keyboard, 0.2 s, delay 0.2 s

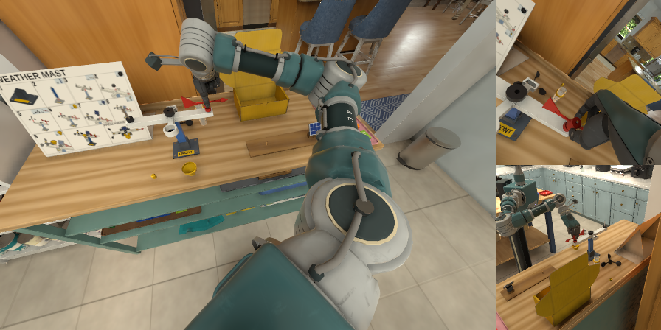R -140 340 494, -1 100 2, -20 -2 98, 9, tips 15 28 124, 15 61 125, 6 44 67, -10 41 59, -22 41 54. Base. Head -44 56. Camera 557, 0 83 56, 100 0 0

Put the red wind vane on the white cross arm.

> f3 w1 x9
